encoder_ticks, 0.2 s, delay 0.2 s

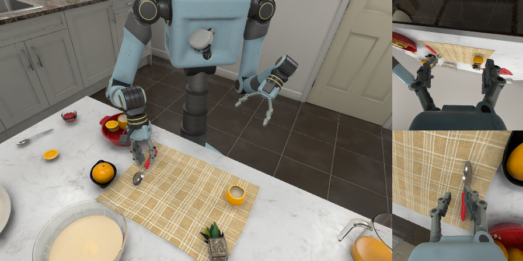R joints 10 25 117 -150 102 41, 453 -317 821, 30 8 -95, -44 -87 -22, 30. L joints 6 -2 134 41 -109 -25, 392 87 915, 30 -64 -70, 79 59 -20, 104. Torso joints 404. Camera 1028 -346 1454, -72 25 -65, 27 96 7
2158,2331,3378,340,3210,2519,30,2122,2021,3569,2509,807,1758,104,404

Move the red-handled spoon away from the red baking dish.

2205,2366,3290,387,3209,2526,25,2122,2021,3569,2509,807,1758,104,404
